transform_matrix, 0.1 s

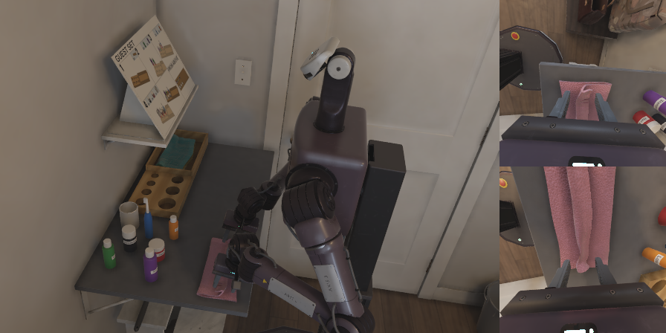R 290 -62 57, 24 -9 -97, 97 11 23, 47. L 271 131 56, 25 -9 -96, 96 11 24, 47. Base. Camera 93 1056 1160, 12 -81 -57, -98 -19 7
right matrix: -0.082 0.967 0.243 0.290 0.991 0.106 -0.086 -0.062 -0.108 0.234 -0.966 0.057; gripper: 0.047
left matrix: -0.083 0.965 0.250 0.271 0.990 0.109 -0.088 0.131 -0.112 0.240 -0.964 0.056; gripper: 0.047
base: 0.000 0.000 0.000

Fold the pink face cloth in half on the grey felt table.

right matrix: -0.079 0.982 0.172 0.290 0.993 0.092 -0.069 -0.064 -0.083 0.165 -0.983 0.062; gripper: 0.051
left matrix: -0.081 0.981 0.174 0.271 0.993 0.094 -0.068 0.132 -0.084 0.167 -0.982 0.061; gripper: 0.051
